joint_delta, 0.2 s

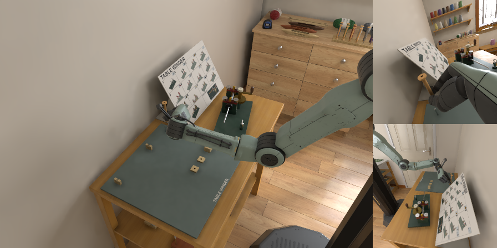R joints -2 28 71 -58 -78 137, 773 -170 122, 72 -34 -61, -41 -91 2, 0, tips 19 42 148, 22 65 151, 8 54 76, -13 51 68. Torso joints 675. Base. Camera 332 761 976, 26 -70 -66, -94 -34 -2

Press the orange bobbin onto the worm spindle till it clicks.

R526459616574499343500t502511497i502488496m500499500r500499500 B500500500
